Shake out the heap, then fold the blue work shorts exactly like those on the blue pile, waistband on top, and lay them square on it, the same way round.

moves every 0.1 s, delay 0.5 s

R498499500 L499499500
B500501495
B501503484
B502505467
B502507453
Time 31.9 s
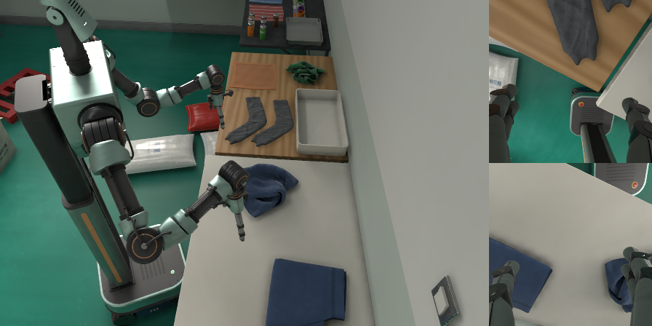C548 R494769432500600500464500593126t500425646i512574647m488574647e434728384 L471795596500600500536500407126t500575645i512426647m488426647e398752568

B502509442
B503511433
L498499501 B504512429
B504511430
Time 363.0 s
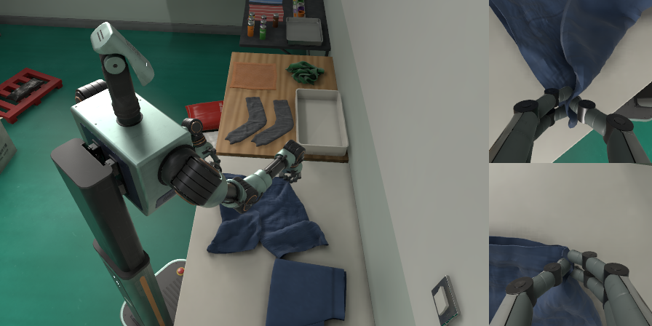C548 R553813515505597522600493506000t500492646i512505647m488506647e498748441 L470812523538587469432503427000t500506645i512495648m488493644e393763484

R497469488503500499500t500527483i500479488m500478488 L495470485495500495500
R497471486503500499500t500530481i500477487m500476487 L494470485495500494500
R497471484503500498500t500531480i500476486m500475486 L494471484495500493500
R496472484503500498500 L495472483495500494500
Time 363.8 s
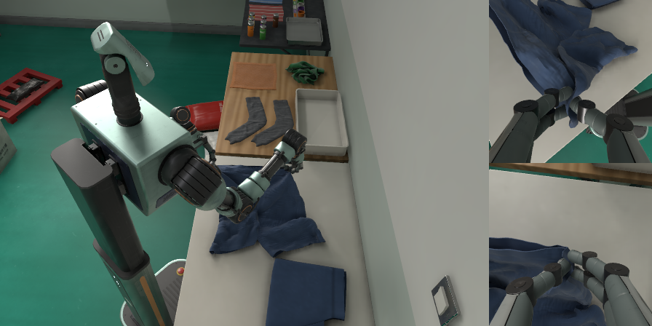C548 R551787507507596528599491505000t500492646i512505647m488506647e494753435 L467787513549577459433504426000t500506645i512495648m488493644e386763480

R499476489504500500500t500528482i500478487m500477487 L498477490494500494500
R499477490504500500500t500528483i500479488m500478488 L498478491495500494500
R499478491503500500500t500522488i500483491m500482491 L498479491495500494500
R499479491503499500500t500516492i500488494m500487494 L498480491495500495500
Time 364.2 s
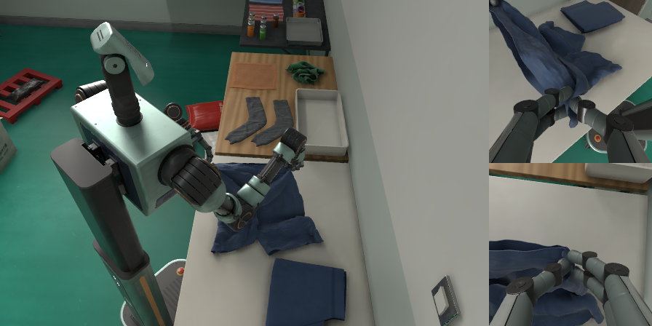C548 R550776500510594533599488504000t500492646i512505647m488506647e495755429 L465775506556569454433505426000t500506645i512495648m488493644e381763478

R499481492503499499500 L498481493496500495500
R499488495 L499487495
L499496498499501499500
hold
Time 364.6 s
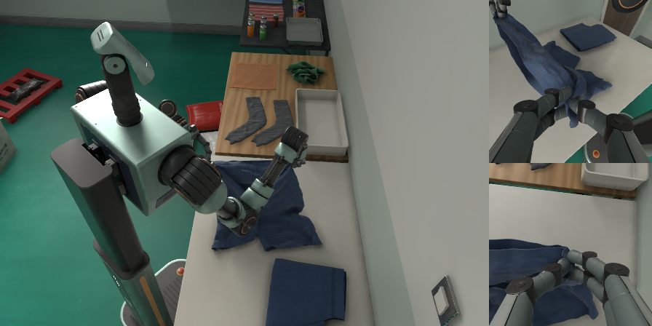C548 R550766496510592538599488504000t500492646i512505647m488506647e498756424 L465766501562560450434505425000t500506645i512495648m488493644e378763479

R500499499
hold
R499498499
hold
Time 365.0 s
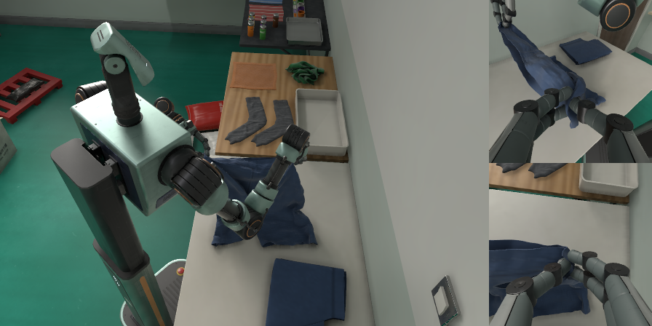C548 R550759493511590541599487504000t500492646i512505647m488506647e502755421 L465758498565554447434505425000t500506645i512495648m488493644e375762480

hold
hold
R500507502499500500500 L499507502501500502500
R500515505498500501500 L499515504503499504500
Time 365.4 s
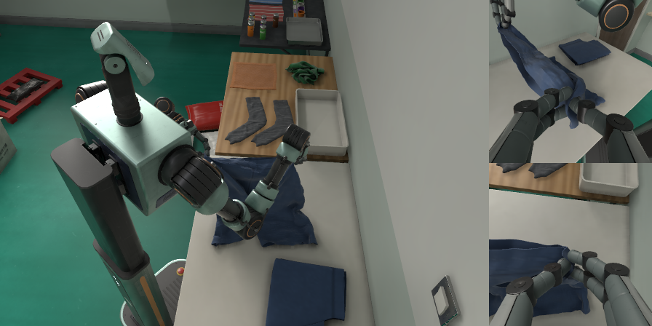C548 R550759493510590541599487504000t500492646i512505647m488506647e503755421 L465758499565553446434505425000t500506645i512495648m488493644e375762481

R500518507497501501500 L498519506504499505500
R500518508496501500500 L498520507505500505500
R500519510496500500500 L499520509505500505500
R500521512497500500500 L499521510506500506500
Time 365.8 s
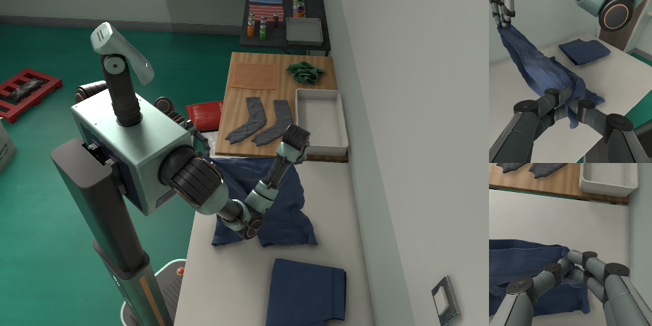C548 R550759493511590541599487504000t500492646i512505647m488506647e503755421 L465759499565554446434505425000t500506645i512495648m488493644e375762481

R500521513498500500500 L499522512506500507500
R500522514498500500500 L499522514506500507500
R501522517 L500522516506500507500
R501522519 L500523519506500507500
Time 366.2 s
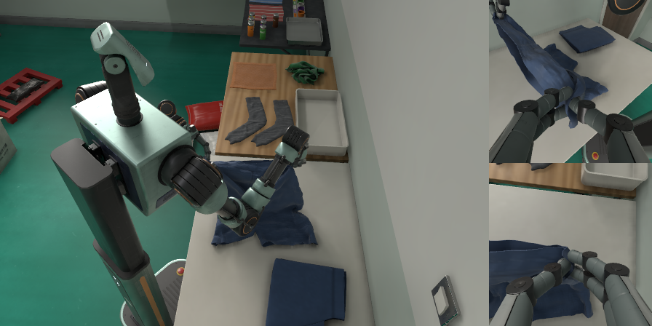C548 R550767496510593537599488504000t500492646i512505647m488506647e499755425 L464767501561561450434505425000t500506645i512495648m488493644e377762479

R501522521499500500500t500518491m500486493 L500523520506500507500
R501524521t500517492m500487494 L500523522506500507500
R501523521t500519490i500486493m500485493 L500523521506500507500
R501522519501500499500t500522488i500483491m500483491 L500522520506500507500
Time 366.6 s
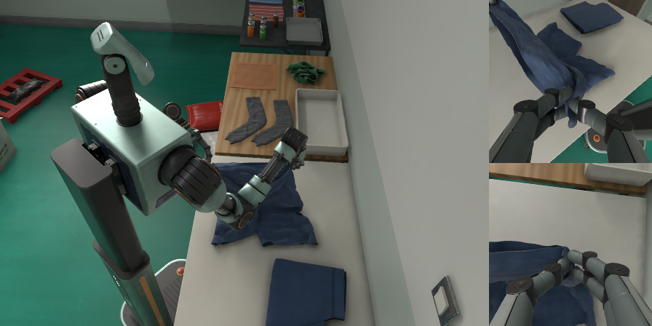C548 R550777502509594533599489505000t500492646i512505647m488506647e495755430 L464778507554571455433504426000t500506645i512495648m488493644e380763479

R501521519503500499500t500525486i500481490m500480490 L501521518506499506500
R501521517503501499500t500527483i500479488m500478488 L501520517506499505500
R501520516503501499500t500530481i500477487m500476487 L500519516505500505500
R501518516503500499500t500531480i500476486m500475486 L500518516505500504500
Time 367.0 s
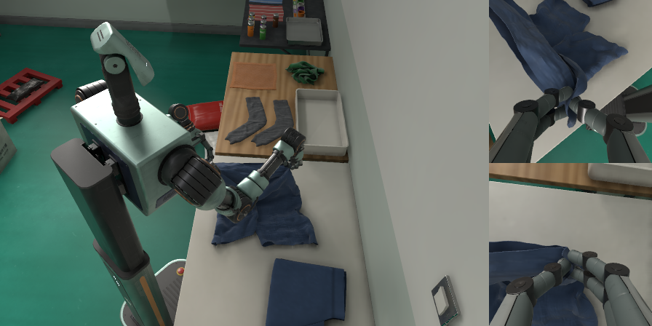C548 R551788512508594532599489505000t500492646i512505647m488506647e494753436 L465788517546580461433503426000t500506645i512495648m488493644e384763483

R501516515503499499500 L500517515505499504500t500471481
R501515513503500499500 L500515514504499504500
R501514513503500499500 L500514512504500504500
R501513511 L500513512504500503500
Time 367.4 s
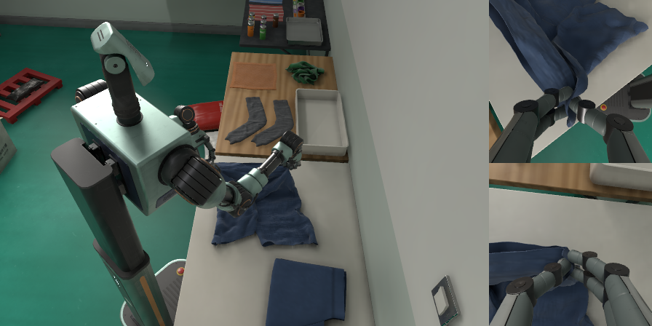C548 R552798520509593535599489504000t500492646i512505647m488506647e494751440 L465798525539586468433504426000t500506645i512495648m488493644e388763487

R500507506501500500500 L500508507
R500501501 L499502502501500501500
hold
hold
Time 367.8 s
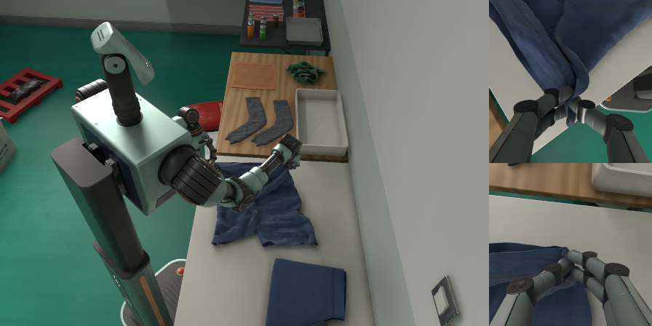C548 R552805527510592538599488504000t500492646i512505647m488506647e495749443 L465806532534590473433504426000t500506645i512495648m488493644e390763490

R500499498
hold
L499499499 B505504500
B515513500
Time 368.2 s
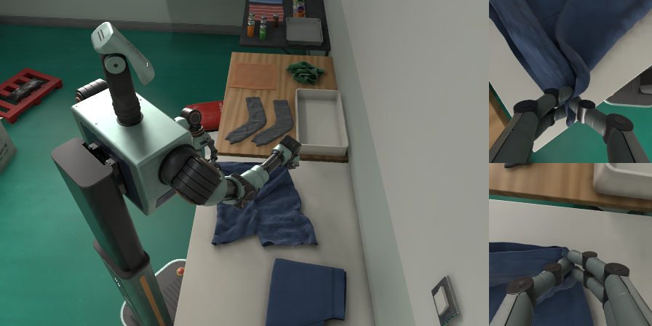C548 R552809530510591540599488504000t500492646i512505647m488506647e496747445 L466809535532592476432504427000t500506645i512495648m488493644e392763492

B526522500
B530527500
B527523500
B516514500
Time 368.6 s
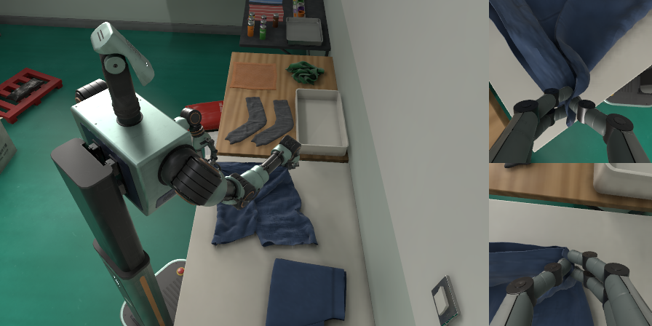C548 R552809530510591540599488504000t500492646i512505647m488506647e496747445 L466809535532592476432504427000t500506645i512495648m488493644e392763491

hold
hold
hold
hold
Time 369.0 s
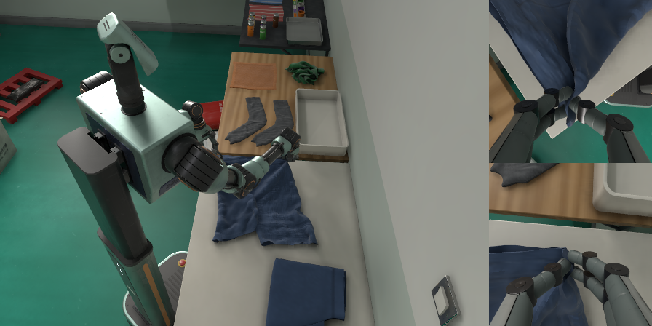C548 R553809544510591539599488504000t500492646i512505647m488506647e497747457 L467809549532592476432504426000t500506645i512495648m488493644e393763503

hold
hold
hold
hold
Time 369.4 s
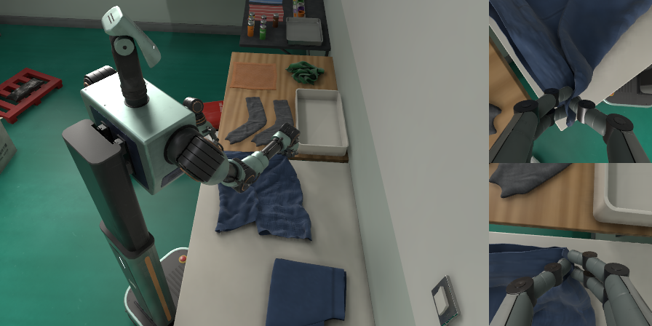C548 R553808547510591540599488504000t500492646i512505647m488506647e497747462 L466808551532592476432505427000t500506645i512495648m488493644e393763508

hold
R499498498 L499498498
hold
L500500501
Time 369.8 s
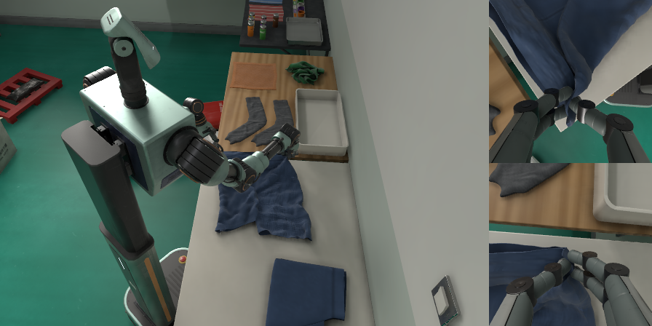C548 R553809548510591539599488504000t500492646i512505647m488506647e497747462 L467809553532592476432504426000t500506645i512495648m488493644e393763508

hold
hold
R500503499502500499500 L499503500
R500509500503500498500 L499509501
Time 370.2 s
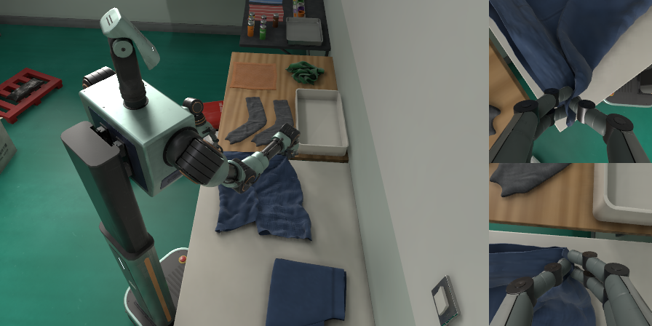C548 R553808547510591540599488504000t500492646i512505647m488506647e497747462 L467809552532592476432505427000t500506645i512495648m488493644e393763508

R500514501504500498500 L500513503501500501500
R501514502505500498500 L500515503
R501515502506500497500 L501517504501500501500
R500516502506501497500 L500517504501500501500
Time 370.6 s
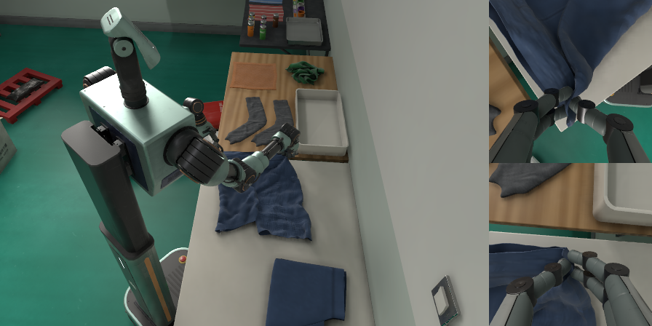C548 R553809548510591540599487504000t500492646i512505647m488506647e497747462 L467809552532592476432504426000t500506645i512495648m488493644e393763509

R500517502505501497500 L500517504501500501500
R500515502505500498500 L499516503501500501500
R500512502505500498500 L499514503501500501500
R500510502504500498500 L500512502501500501500
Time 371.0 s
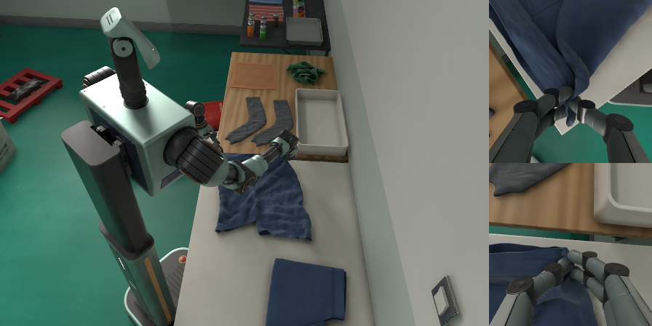C548 R553815549512588545599485503000t500492646i512505647m488506647e497748461 L467815553531592476432504427000t500506645i512495648m488493644e394763509

R500506500 L500507501
R500501499501500499500
hold
hold
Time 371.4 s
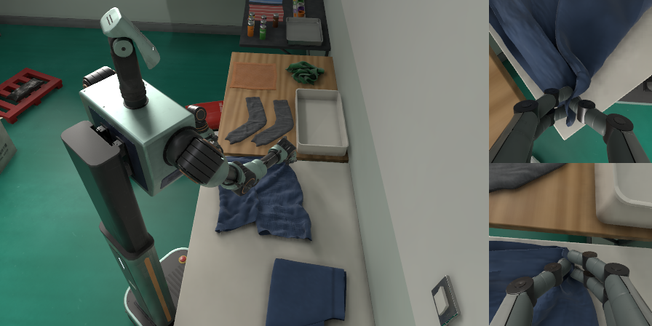C548 R554822550516584552598481501000t500492646i512505647m488506647e497748460 L467823555530593477432504427000t500506645i512495648m488493644e395762511

hold
Rt500530480m500476486
Rt500521487i500485491m500485491
Rt500502496i500503497m500502497
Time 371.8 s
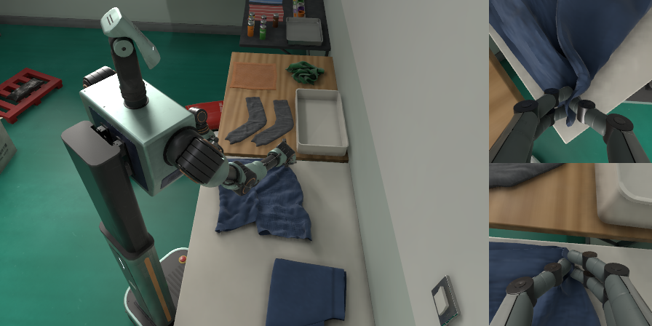C548 R554825551517582554598480500000t500492646i512505647m488506647e498748460 L468825556529593478432504427000t500506645i512495648m488493644e396762512

Rt500487500i500515500m500514500
Rt500484501i500517501m500516501
R500499499t500484501i500516501m500516501
Rt500493500i500507500m500507500
Rt500499500i500502500m500502500
Rm500499500
hold
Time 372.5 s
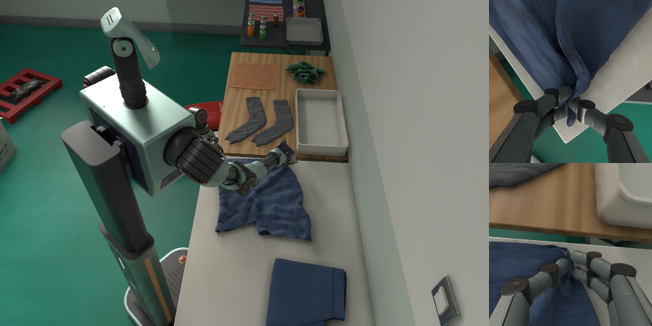C548 R554824551517582555598479500007t500487644i512512645m488512646e498748460 L467825556529593478432504427000t500506645i512495648m488493644e395762511

Ri500499500
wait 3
R499486498t500495500i500505500m500505500
R499474497
R499472496499500501500t500496500m500504500
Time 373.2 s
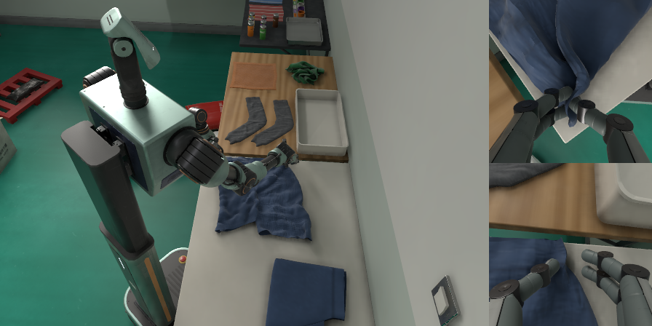C548 R554824551517582554598479500027t500478645i512521646m488521647e498748460 L467825556529593478432504427000t500506645i512495648m488493644e395762511

R498477494497500501500
R495481489495500502500
R492482484493500503500
R487484476491499504500
R483485469491499504500
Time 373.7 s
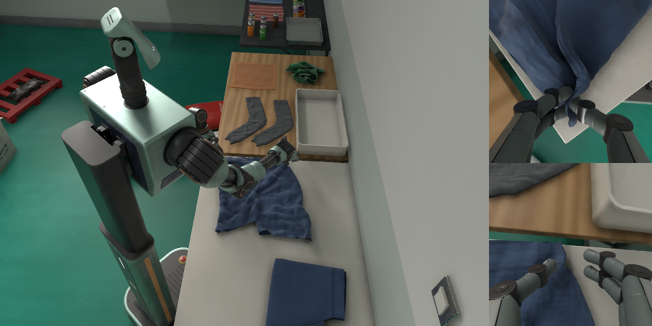C548 R554818550517582554598480500034t500474645i512525646m488525647e496750458 L468825556529593478432504427000t500506645i512495648m488493644e395762511

R479487463490500504500
R478489460490500504500
R478493460490499504500
R478497461491499503500
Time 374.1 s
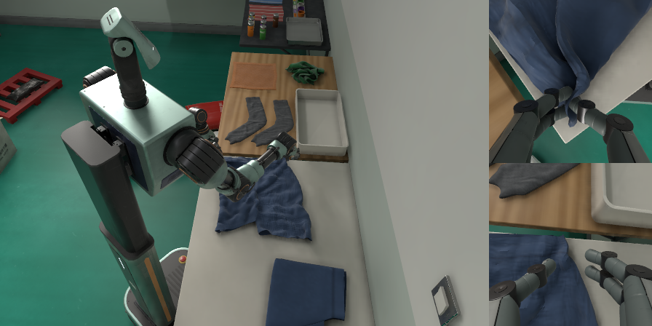C548 R551810545514587547599483502036t500473645i512526646m488526647e493752456 L468825556529593478432504427000t500506645i512495648m488493644e395762512

R478499462492499503500
R479499463493499502500
R480499463494499502500
R479500464495500502500
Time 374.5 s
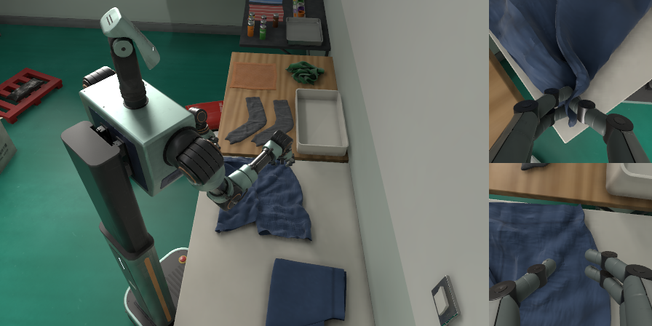C548 R543805528509593534599489504036t500473645i512526646m488526647e485756450 L467825556529593478432504427000t500506645i512495648m488493644e395762512

R479501464495500501500
R479502465494499501500
R481502467495499501500
R482502468495500502500
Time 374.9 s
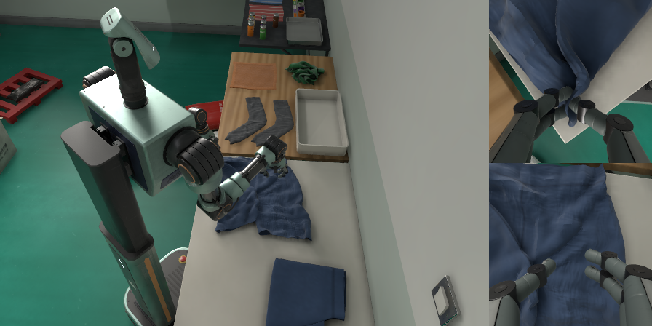C548 R534805512505597524600493507036t500473645i512526646m488526647e477760442 L468825556529593478432504427000t500506645i512495648m488493644e396762512

R482503469495500502500
R484504472496500501500
R484504473496499501500
R485504475496499501500
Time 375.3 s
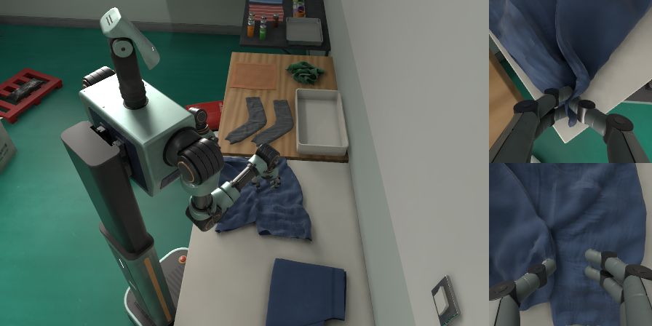C548 R525805497503599517600495508036t500473645i512526646m488526647e468762433 L467825556529593478432504427000t500506645i512495648m488493644e396762512

R485504475496500501500
R487504478497500501500
R491502486498500500500
hold
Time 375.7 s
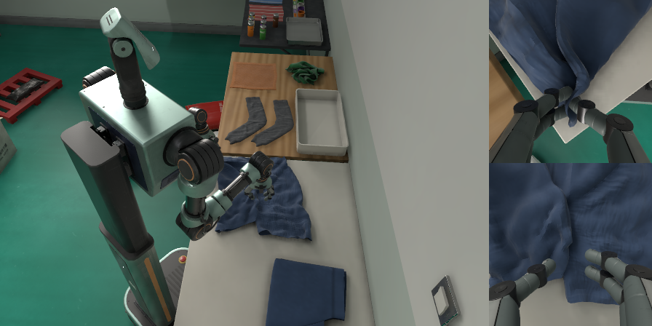C548 R518807484501599511600498508036t500473645i512526646m488526647e461762424 L468825556529593478432504427000t500506645i512495648m488493644e396762512

R499500500
hold
hold
hold
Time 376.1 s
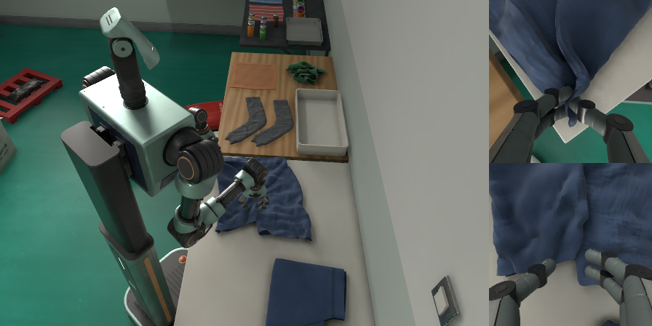C548 R512809474500600505600500509036t500473645i512526646m488526647e455761417 L467825556529593478432504427000t500506645i512495648m488493644e396762512

R499499499500496500500t500501500m500499500
R499499498500493500500t500509498i500494499m500493499 L499499499
R499499498500492500500t500503500i500497500m500497500
R499500498500492500500t500508498i500494499m500494499
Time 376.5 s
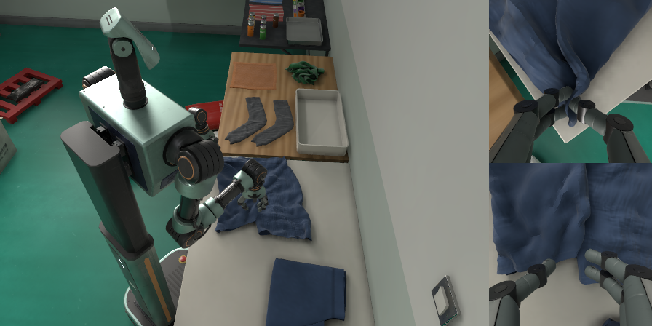C548 R512809474500600505600499509036t500473645i512526646m488526647e454761417 L468825556529593478432504427000t500506645i512495648m488493644e396762512

R499500499500492500500t500517494i500486496m500486496
R499500499499491500500t500503500i500498500m500497500
R500499499499491500500t500494502i500503501m500504501
R499500499500491500500
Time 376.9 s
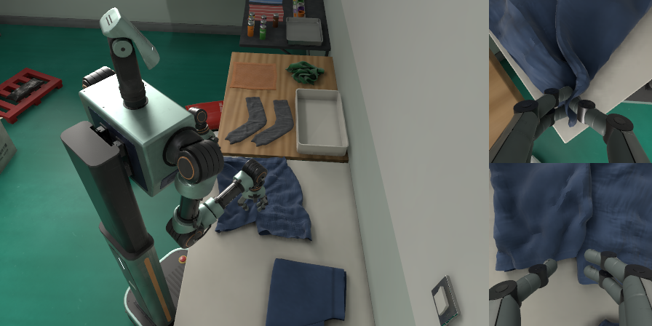C548 R512809473500600505599499516030t500477645i512524646m488523646e454761417 L467825556529593478432504427000t500506645i512495648m488493644e396762512

R499500498500490499500m500505501
R499500498500490499500
R499500498500490500500
R499501498500489500500
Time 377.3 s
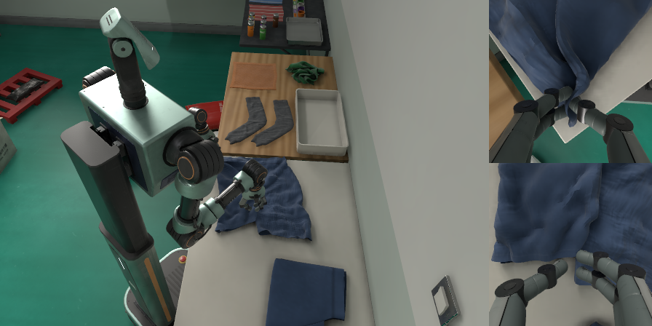C548 R512810473499600504596500528012t500486643i512516645m488515645e455761416 L467825556529593478432504427000t500506645i512495648m488493644e396762512

R499501499500489500500
R499501499500489500500
R499501498500488499500
R499501498499488499500
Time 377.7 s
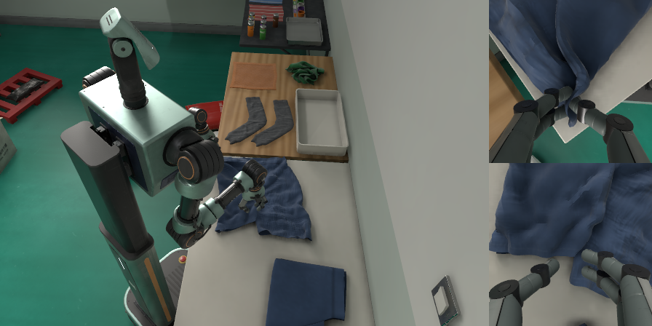C548 R512810473500600504591499542027t500477645i512522646m488521646e454761416 L467825556529593478432504427000t500506645i512495648m488493644e396762512

R499501498499488500500
R499502499500487500500
R499503499500487500500
R498503498500487500500
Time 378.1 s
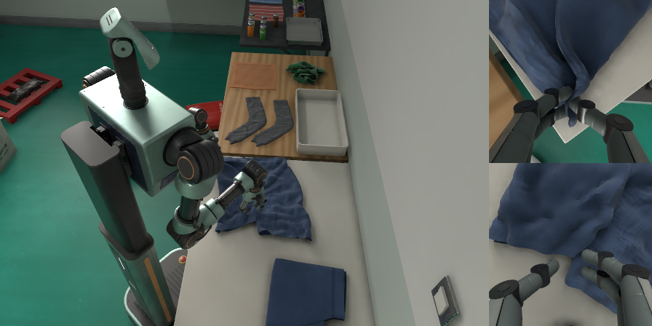C548 R511811472499600504583499556027t500477645i512522646m488521646e455761416 L467825556529593478432504427000t500506645i512495648m488493644e396762512

R498502498500487499500
R498502498500487499500
R499503498499487500500
R499504498499487500500
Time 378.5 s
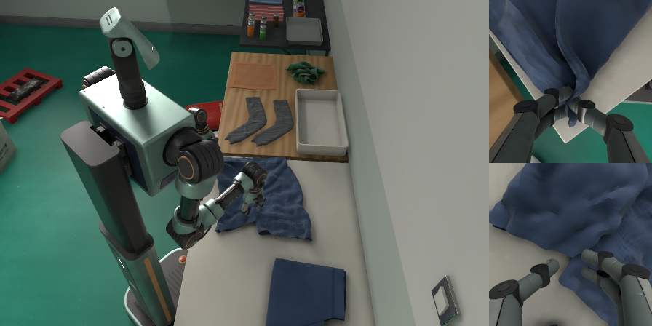C548 R511812472499600503570499571028t500477645i512522646m488521646e455761416 L467825556529593478432504427000t500506645i512495648m488493644e396762512

R499503499500487500500
R499503499500487500500
R499504498500487499500
R499504498500488499500
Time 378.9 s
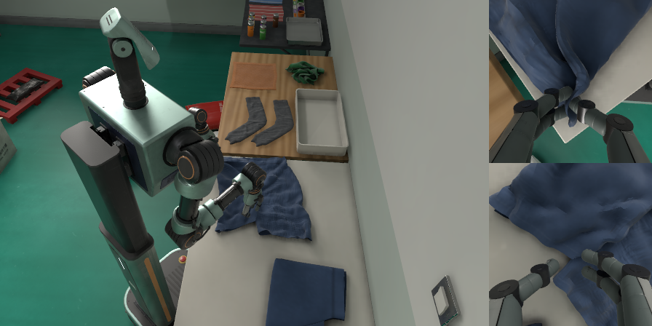C548 R511813471499600502555499583028t500477645i512522646m488521646e454761415 L467825556529593478432504427000t500506645i512495648m488493644e396762512

R498504498499488500500
R498504498499488500500
R499503499500489500500
R499503499500490500500
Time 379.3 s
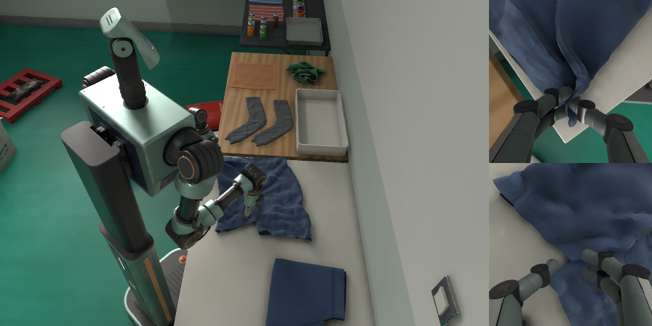C548 R511815471499600501538499593028t500477645i512522646m488521646e454761415 L467825556529593478432504427000t500506645i512495648m488493644e396762512

R499504498500490499500
R498504498500490499500
R498505499500490500500
R499506499500491500500
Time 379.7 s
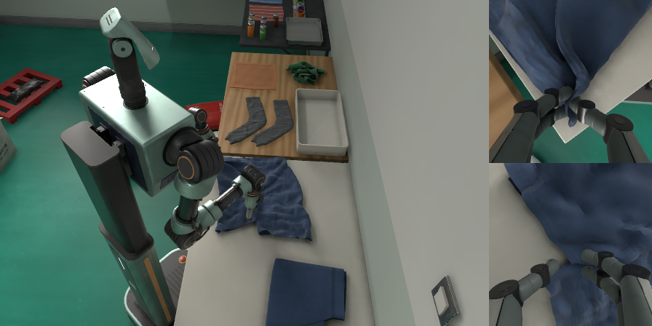C548 R510817470499600500521500598028t500477645i512522646m488521646e453761415 L467825556529593478432504427000t500506645i512495648m488493644e396762512

R500507499500491500500
R499509498500491500500
R498510499500492500500
R498510499500492500500
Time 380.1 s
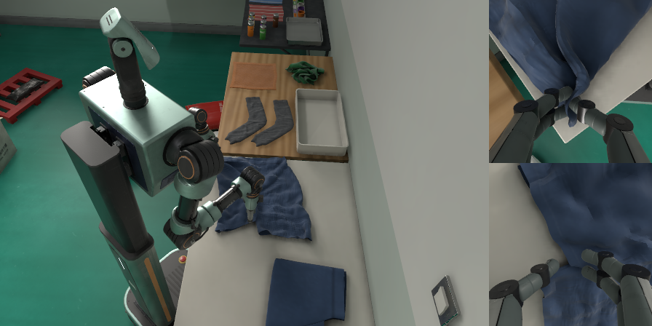C548 R510819470500600500505500600028t500477645i512522646m488521646e453761415 L467825556529593478432504427000t500506645i512495648m488493644e396762512

R499510499500492500500
R499510499501492500500
R499506499
hold
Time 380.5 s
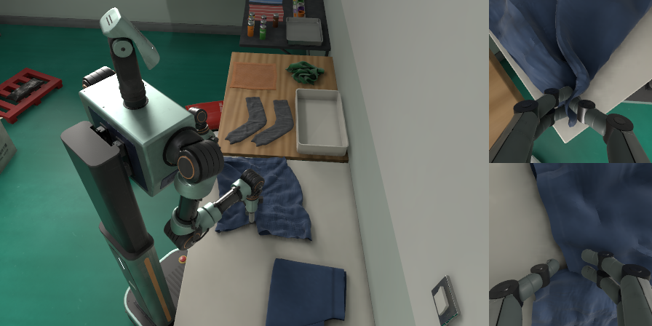C548 R510823470500600500492500600028t500477645i512522646m488521646e453761415 L467825556529593478432504427000t500506645i512495648m488493644e396762512

hold
hold
hold
R500500499
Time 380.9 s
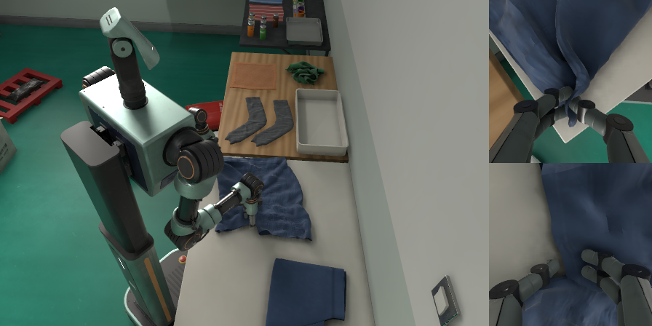C548 R509827470499600500481500598028t500477645i512522646m488521646e453761414 L467825556529593478432504427000t500506645i512495648m488493644e396762512

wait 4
R500500500
R500501500
R500502499
hold
R499501499
hold
Ri500500501
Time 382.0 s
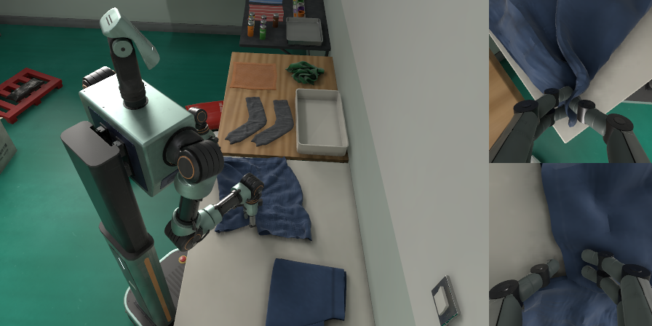C548 R509827470499600500481500598028t500477645i512522646m488521646e454761414 L467825556529593478432504427000t500506645i512495648m488493644e396762512

hold
hold
Rt500504500i500495500m500496500
hold
